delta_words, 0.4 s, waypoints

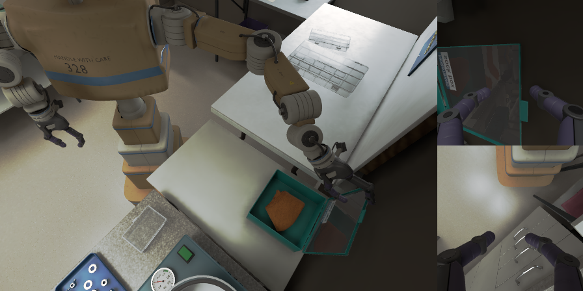R -524 664 406, 0 100 -9, 100 0 1, 42, tips 0 -30 146, 0 29 146. L 368 569 177, 67 54 -50, 44 -84 -32, 55, tips 0 36 146, 0 -36 147. Base. Camera 842, 0 86 52, 100 0 0

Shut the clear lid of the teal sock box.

R near 1 tipaway 0 close 1t500500500i500501500 L left 1 down 1 near 1 tipaway 0 close 1t500500500i500500500 B500500500
